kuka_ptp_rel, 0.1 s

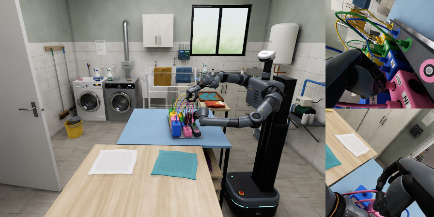R joints 103 13 -79 60 62 -68 67, 697 168 294, 16 1 -99, 98 14 16, 0, tips 18 36 108, 24 51 109, 6 45 63, -14 43 56. L joints 47 43 -37 61 -71 52 80, 705 135 100, 51 -18 -84, -2 98 -22, 0, tips 15 -40 124, 24 -54 125, 6 -49 125, -13 -48 121. Torso joints 704. Base. Camera 956 1526 736, -4 -94 -34, -100 4 0

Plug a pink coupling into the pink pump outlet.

R: GRIP(0.3)
L: PTP_REL {A1 0.27, A2 -0.47, A3 -0.14, A4 -1.07, A5 0.19, A6 0.35, A7 -0.50}
